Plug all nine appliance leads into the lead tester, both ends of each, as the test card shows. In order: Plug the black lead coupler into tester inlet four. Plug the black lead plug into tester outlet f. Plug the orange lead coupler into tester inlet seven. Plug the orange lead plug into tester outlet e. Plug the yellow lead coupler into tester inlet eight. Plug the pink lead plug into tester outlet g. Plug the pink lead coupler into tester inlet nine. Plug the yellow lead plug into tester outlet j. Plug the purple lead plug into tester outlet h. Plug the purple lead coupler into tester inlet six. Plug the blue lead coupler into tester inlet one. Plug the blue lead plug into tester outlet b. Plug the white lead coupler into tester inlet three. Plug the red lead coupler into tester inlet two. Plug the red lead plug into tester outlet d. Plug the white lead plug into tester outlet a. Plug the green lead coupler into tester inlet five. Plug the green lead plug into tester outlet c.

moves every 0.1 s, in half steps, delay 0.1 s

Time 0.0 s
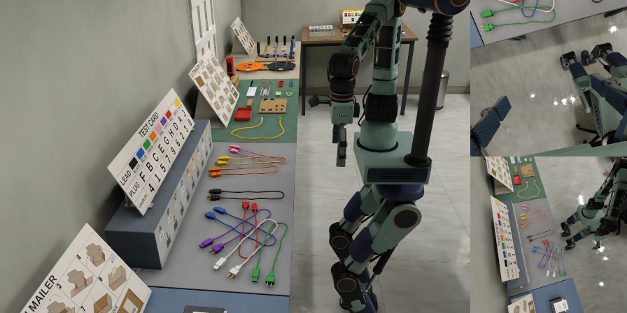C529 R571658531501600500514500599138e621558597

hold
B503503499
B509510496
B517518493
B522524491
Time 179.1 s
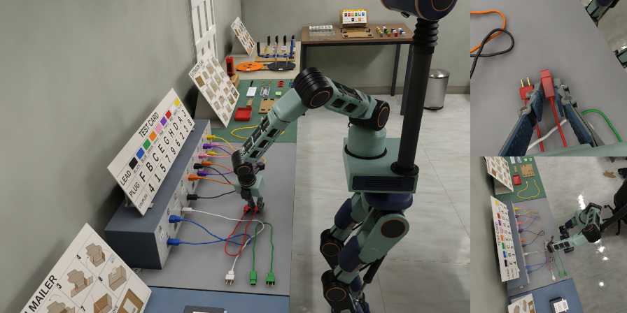C529 R507734575516592536591500459020e550602534

R476414488504458499500
R459424483504444499500
R443446481504438499500
R431468477504436500500
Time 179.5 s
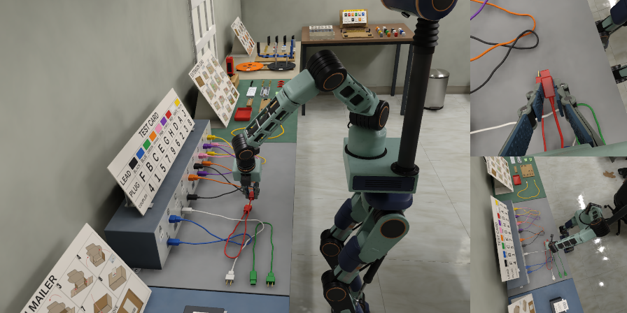C529 R501716572505592540599500487020e560591536

R423482472504436500500
R423490467503436501500
R422496466503434501500
R427500460501434504500
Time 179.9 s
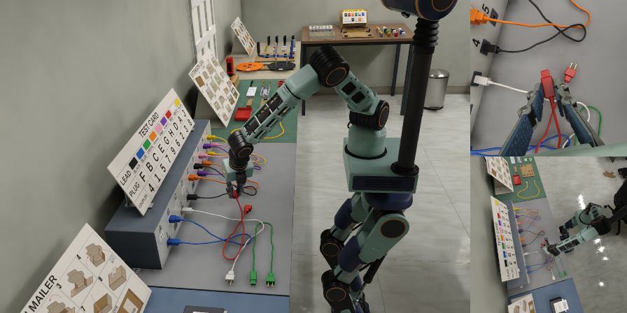C529 R485712567486590540594499535020e560589538

R431506454501434504500
R433512449501434504500
R439520446501436504500
R439528448499436503500
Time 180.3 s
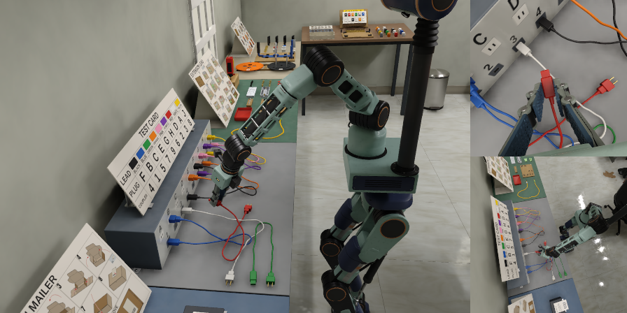C529 R470713557467589530565499576020e557590540

R438534455499438503500
R434552474499448503500
R432568490499462503500
R442552501
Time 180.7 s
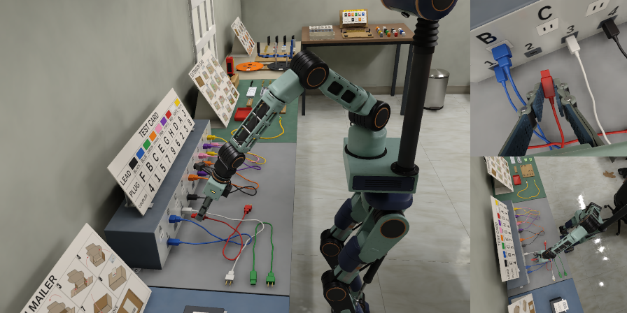C529 R456721547456589512525499597020e546595548

R457526506498494501500
R474508506
R487504505
R493500503
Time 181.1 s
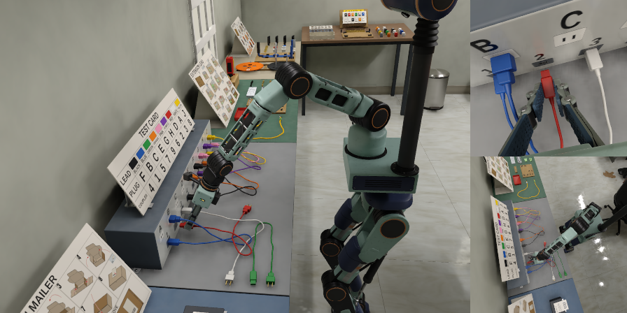C529 R446729548455589508516500599020e538603553

hold
hold
hold
R498500501
R494502500499500496500
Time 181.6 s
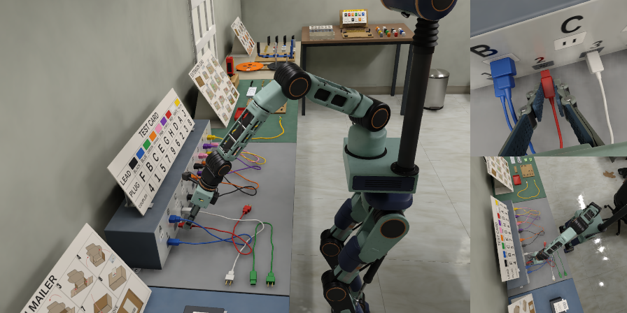C529 R445729548454589508517500599020e537603553

R490502502498500494500
R489500504
R490500502
R490500502
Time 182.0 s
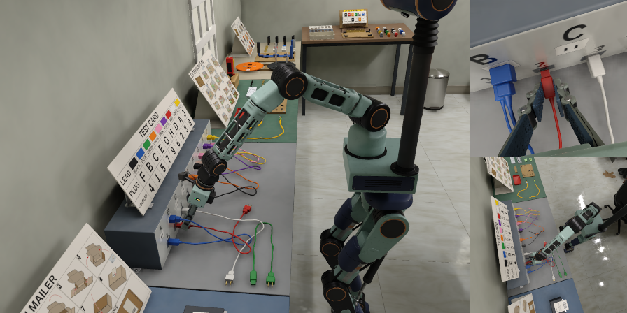C529 R443729548457590507516500599020e535605556

R490500502
R490498502
R488500502
R486500503
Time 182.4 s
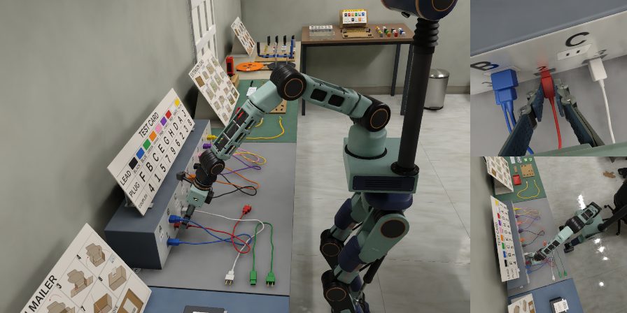C529 R441729548457590507517500599020e534606557

R484500504
R484500504
R480500503
R478500504
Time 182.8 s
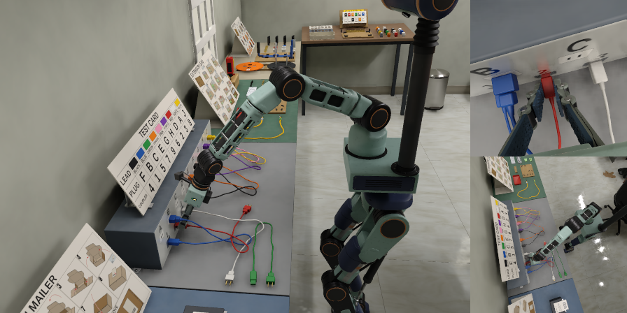C529 R440729549458590507516500599020e533607558

hold
R491500504
R496500501
R501500502
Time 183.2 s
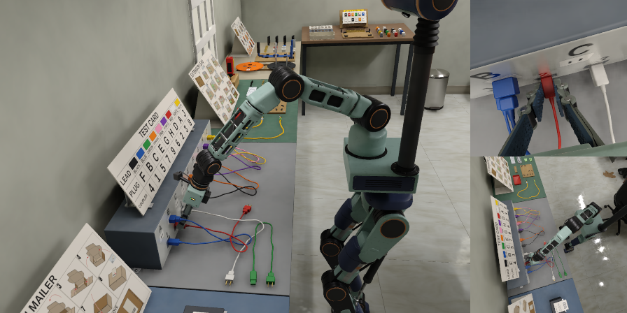C529 R439729549457590507516501599020e533607559

hold
hold
R500500500500502500510
R502496499500500500507
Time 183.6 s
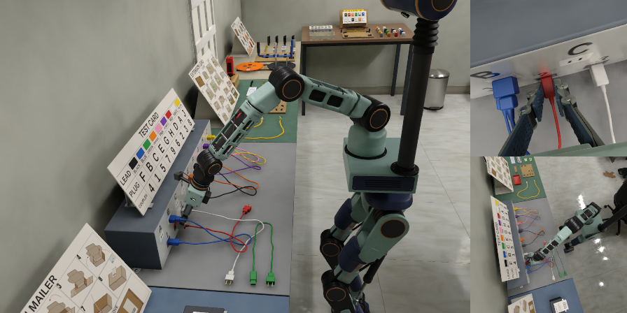C529 R439729549457590506516501599020e533607558

R510472498
R523446498500504500500
R546426504500520500500
R563422512500536500500e563434469
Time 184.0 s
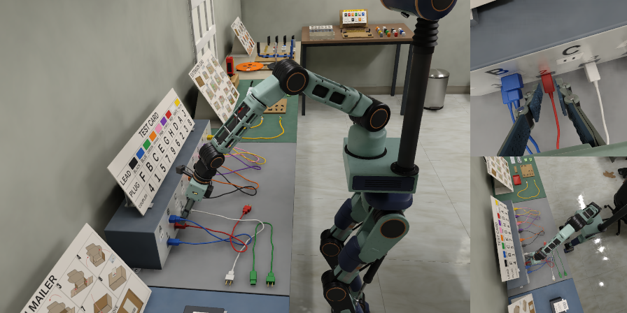C529 R442721549457590508520501598027e537602558

R568440521501552497500
R569466529501566497500
R570486531501572497500
R569496535500572500500
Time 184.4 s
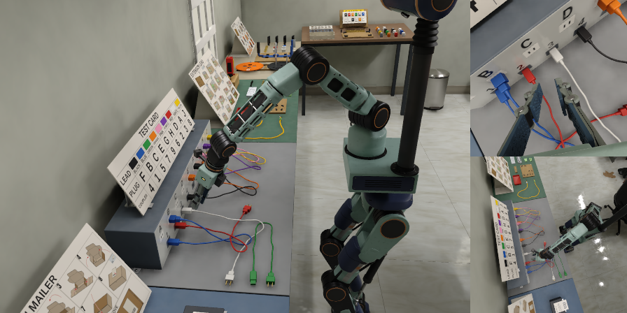C529 R457709554464590524558501582027e549591549

R569506540500572500500
R571512539501572497500
R571516539501572497500
R569516540499572498500
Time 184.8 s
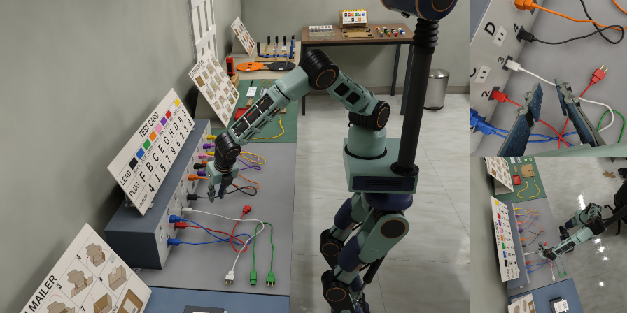C529 R473710562482590539592501540027e554592541

R569518540499572498500
R568520538499570498500
R567528536499568498500
R566534537499564498500
